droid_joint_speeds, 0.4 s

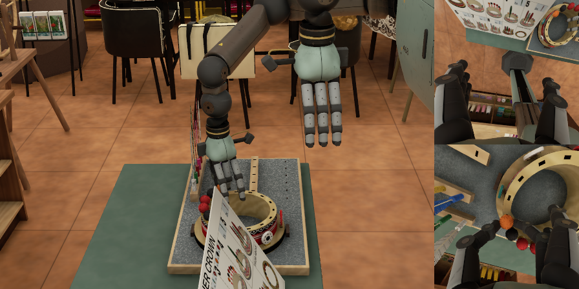R joints 83 29 -106 84 -71 -4 33, 554 -172 908, 0 -1 -100, -38 92 0, 18, tips 0 -19 144, 23 77 146, 0 17 146, -23 77 146. L joints 150 44 -121 131 -75 40 -100, 387 215 1258, 0 0 -100, 0 -100 0, 126, tips 0 76 145, 23 -74 147, 0 -74 147, -23 -74 147. Torso joints 849. Base. Camera 588 1218 1727, -2 -89 -45, -100 5 -5

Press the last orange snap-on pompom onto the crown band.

[-0.03, -0.01, -0.01, -0.03, 0.03, -0.01, -0.02, 0.97, 0.000, 0.000, 0.000, 0.000, 0.000, 0.000, 0.000, 0.000, 0.000, 0.000, 0.000, 0.000, 0.00, 0.00, 0.00, -0.01, 0.00, 0.00, 0.00, 0.00, 0.000, 0.000, 0.000, 0.000, 0.000, 0.000, 0.000, 0.000, 0.000, 0.000, 0.000, 0.000, 0.000, 0.000, 0.000, 0.000]
